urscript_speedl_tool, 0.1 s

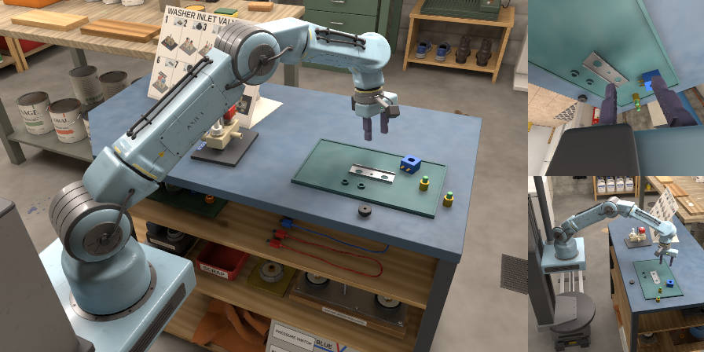R 239 578 943, 10 98 -16, 82 1 58, 45. Base. Camera 675, -2 59 81, 100 3 0

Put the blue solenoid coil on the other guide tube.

speedl(in_tool([-0.190, 0.118, 0.084, -0.05, -0.02, -0.49]), a=5)
rq_move(94)
set_base([0.000, 0.000, 0.00])
